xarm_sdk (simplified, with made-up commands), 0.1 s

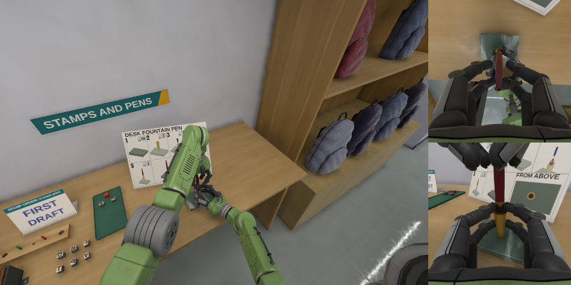R 610 -16 72, 76 64 -9, 65 -76 0, 8, tips 19 -11 146, 18 13 146, -18 16 147, -18 -14 147. L 599 -21 161, 0 0 -100, 38 -92 0, 21, tips 18 18 146, 18 -19 146, -18 -13 146, -18 11 147. Base. Camera 118 -13 802, 75 -11 -66, -15 -99 0
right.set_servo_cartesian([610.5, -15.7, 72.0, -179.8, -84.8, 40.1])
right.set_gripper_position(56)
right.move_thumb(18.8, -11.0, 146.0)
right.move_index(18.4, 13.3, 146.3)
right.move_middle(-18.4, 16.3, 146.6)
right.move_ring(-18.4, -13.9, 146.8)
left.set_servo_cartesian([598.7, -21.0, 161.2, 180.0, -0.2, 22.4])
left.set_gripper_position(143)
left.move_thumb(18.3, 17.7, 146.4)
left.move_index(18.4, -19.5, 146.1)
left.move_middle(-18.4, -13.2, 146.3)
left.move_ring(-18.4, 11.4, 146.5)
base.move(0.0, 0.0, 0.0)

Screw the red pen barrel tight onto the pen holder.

right.set_servo_cartesian([610.2, -16.0, 72.0, -179.9, -84.7, 40.1])
right.set_gripper_position(0)
right.move_thumb(18.6, 2.0, 139.9)
right.move_index(18.4, -8.4, 136.3)
right.move_middle(-18.4, -5.6, 136.7)
right.move_ring(-18.4, 9.1, 135.8)
left.set_servo_cartesian([605.1, -28.6, 162.4, 179.7, 0.2, 51.4])
left.set_gripper_position(162)
left.move_thumb(18.3, 19.1, 146.4)
left.move_index(18.4, -20.5, 146.1)
left.move_middle(-18.4, -18.0, 146.4)
left.move_ring(-18.4, 18.8, 146.6)
